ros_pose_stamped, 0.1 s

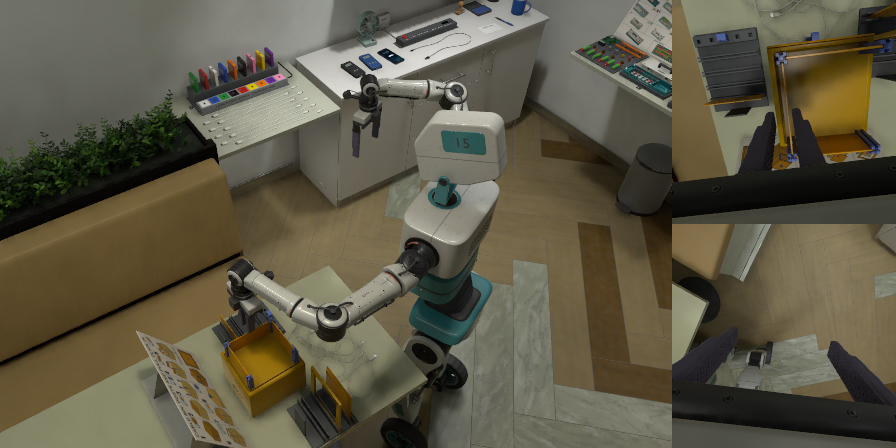R 500 -259 393, 0 0 -100, 0 -100 0, 128. L 431 551 247, 1 0 -100, -94 34 -1, 24. Base. Camera -399 1376 1906, 37 -59 -72, -84 -55 2
right_pose: {position: {x: 0.5003, y: -0.2585, z: 0.3925}, orientation: {x: 1.000, y: 0.000, z: 0.000, w: 0.000}}
right_gripper: {position: 0.1280}
left_pose: {position: {x: 0.4313, y: 0.5507, z: 0.2465}, orientation: {x: -0.577, y: 0.817, z: -0.002, w: 0.002}}
left_gripper: {position: 0.0238}
base: {forward: 0.0000, left: 0.0000, turn_left: 0.000}

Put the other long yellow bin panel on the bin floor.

right_pose: {position: {x: 0.5006, y: -0.2586, z: 0.3923}, orientation: {x: 1.000, y: 0.000, z: 0.000, w: 0.000}}
left_pose: {position: {x: 0.4638, y: 0.5383, z: 0.2646}, orientation: {x: -0.666, y: 0.746, z: -0.002, w: 0.009}}
